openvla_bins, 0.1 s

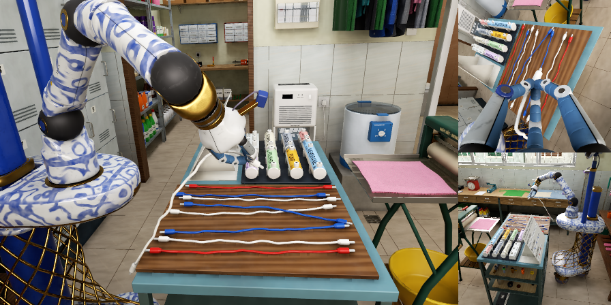R 34 6 650, 44 46 77, -11 88 -46, 0, tips 0 -8 148, 5 3 147, -8 6 148. Base. Camera 1345, -4 -93 -37

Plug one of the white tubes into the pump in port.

116 111 138 130 130 138 0 128 128 128 128 128 128 128 128 128 128 128 128
